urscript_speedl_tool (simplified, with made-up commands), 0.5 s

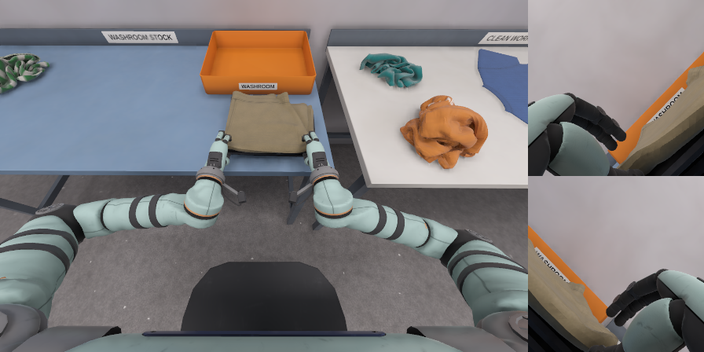R 120 407 320, -5 67 74, -5 -74 67, 32, tips 13 17 104, 18 61 105, 4 61 106. L -104 406 320, 6 66 75, -5 75 -66, 31, tips 13 -17 104, 18 -61 105, 3 -61 105. Base. Head 0 49. Camera 1274, 0 87 48, 100 0 0

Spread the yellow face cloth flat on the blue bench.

right: speedl(in_tool([-0.015, 0.006, -0.055, 0.14, 0.09, -0.09]), a=5)
right: rq_move(155)
right: set_thumb([0.000, 0.000, 0.000])
right: set_index([0.000, 0.000, 0.000])
right: set_middle([0.000, 0.000, 0.000])
left: speedl(in_tool([-0.014, -0.006, -0.053, -0.16, 0.08, 0.10]), a=5)
left: rq_move(156)
left: set_thumb([0.000, 0.000, 0.000])
left: set_index([0.000, 0.000, 0.000])
left: set_middle([0.000, 0.000, 0.000])
set_base([0.000, 0.000, 0.000])
set_head([0.00, 0.00])
